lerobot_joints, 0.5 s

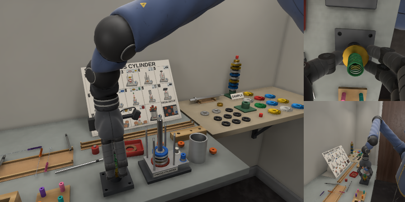R joints 138 -3 -109 111 -52 37 31, 514 239 868, 0 0 -100, -100 5 0, 37, tips 0 -31 176, 15 30 178, -15 29 178. Torso joints 385. Base. Camera 56 308 1234, 86 -36 -36, -39 -92 -2
{"j1.pos": 137.7, "j2.pos": -2.7, "j3.pos": -108.5, "j4.pos": 110.9, "j5.pos": -51.6, "j6.pos": 37.0, "j7.pos": 31.4, "grip.pos": 25, "thumb_x.pos": 0.0, "thumb_y.pos": -30.7, "thumb_z.pos": 176.0, "index_x.pos": 15.2, "index_y.pos": 29.7, "index_z.pos": 177.9, "middle_x.pos": -15.2, "middle_y.pos": 28.6, "middle_z.pos": 177.6, "t1.pos": 385.0, "forward.pos": 0.0, "left.pos": 0.0, "turn_left.pos": 0.0}

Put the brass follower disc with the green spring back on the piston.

{"j1.pos": 143.4, "j2.pos": 0.1, "j3.pos": -107.2, "j4.pos": 108.9, "j5.pos": -53.1, "j6.pos": 44.5, "j7.pos": 28.5, "grip.pos": 15, "thumb_x.pos": 0.0, "thumb_y.pos": -18.3, "thumb_z.pos": 172.7, "index_x.pos": 15.2, "index_y.pos": 18.4, "index_z.pos": 174.7, "middle_x.pos": -15.2, "middle_y.pos": 19.9, "middle_z.pos": 175.5, "t1.pos": 385.7, "forward.pos": 0.0, "left.pos": -0.1, "turn_left.pos": 0.0}
